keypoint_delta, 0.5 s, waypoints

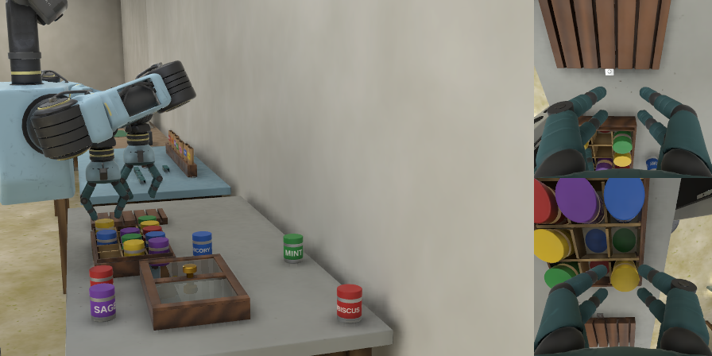R -410 411 1681, 0 100 0, -97 0 -26, 39, tips 19 -28 130, 19 27 131, -19 28 131, -19 -30 131. L -350 397 1850, 0 100 0, 96 0 27, 43, tips 19 29 131, 19 -30 131, -19 -30 130, -19 29 131. Base. Camera 502, 0 19 98, 100 1 0

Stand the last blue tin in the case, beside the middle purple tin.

R612484395508499490495500511t499499501i500503500m500501500r500501500 L558497420505499502496499499t500500500i500499500m500500500r500500500
